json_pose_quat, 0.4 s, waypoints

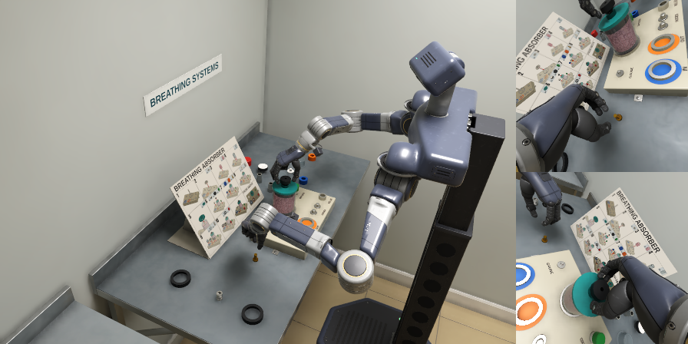R 482 42 1017, 0 -1 -100, 83 56 -1, 47, tips 15 16 124, 24 78 126, 7 78 126, -9 40 66, -21 39 59. L 461 316 928, 0 0 -100, -64 77 0, 20, tips 15 -30 124, 24 -64 125, 6 -64 125, -10 -40 66, -21 -39 59. Base. Camera 23 1275 1928, 35 -75 -56, -90 -44 3
{"right": {"position": [0.482, 0.042, 1.017], "rotation": [0.000, 0.467, 0.884, -0.003], "gripper": 0.047, "thumb": [0.015, 0.016, 0.124], "index": [0.024, 0.078, 0.126], "middle": [0.007, 0.078, 0.126], "ring": [-0.009, 0.040, 0.066], "little": [-0.021, 0.039, 0.059]}, "left": {"position": [0.461, 0.316, 0.928], "rotation": [0.000, 0.341, -0.940, 0.001], "gripper": 0.020, "thumb": [0.015, -0.030, 0.124], "index": [0.024, -0.064, 0.125], "middle": [0.006, -0.064, 0.125], "ring": [-0.010, -0.040, 0.066], "little": [-0.021, -0.039, 0.059]}, "base": [0.000, 0.000, 0.000]}

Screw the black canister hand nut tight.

{"right": {"rotation": [-0.003, 0.091, 0.996, -0.001], "thumb": [0.014, 0.016, 0.124], "index": [0.024, 0.077, 0.126], "middle": [0.006, 0.078, 0.126], "little": [-0.021, 0.038, 0.059]}, "left": {"position": [0.461, 0.317, 0.928], "rotation": [0.001, 0.345, -0.939, -0.002], "gripper": 0.019, "index": [0.024, -0.065, 0.125], "little": [-0.021, -0.039, 0.060]}, "base": [-0.001, 0.000, 0.000]}
